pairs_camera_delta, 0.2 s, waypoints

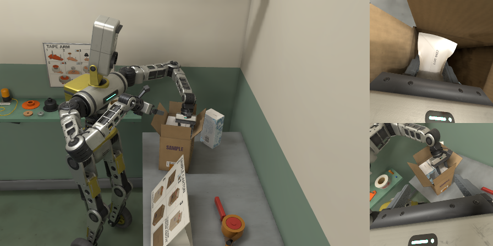R -159 -69 1743, 43 12 89, 82 37 -44, 110. L -4 71 1993, -12 97 21, -99 -14 8, 50. Base. Camera 1400, 7 -82 -56

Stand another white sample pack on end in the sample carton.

R: position x=+0 y=+0 z=+0 | L: position x=-1 y=+6 z=+5 rotation rx=+0.0 ry=+0.0 rz=-0.1 grip=-1 | base forward=+0 left=+0 turn_left=+0.0
